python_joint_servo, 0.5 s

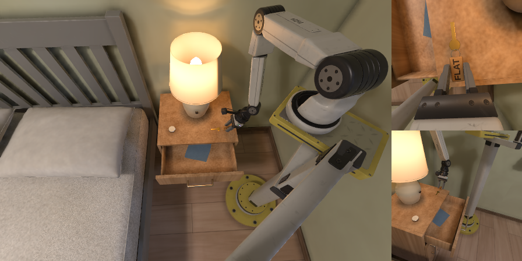R joints 32 94 108 -49 -41 145, 354 -43 615, 35 36 -87, 71 -70 0, 25. Camera 154 431 1429, 33 -37 -87, -74 -67 0
arm.servo_j([0.555, 1.647, 1.884, -0.850, -0.707, 2.539])
arm.gripper.move(0.025)

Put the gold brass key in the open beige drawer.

arm.servo_j([0.422, 1.642, 1.956, -0.759, -0.773, 2.495])
arm.gripper.move(0.000)
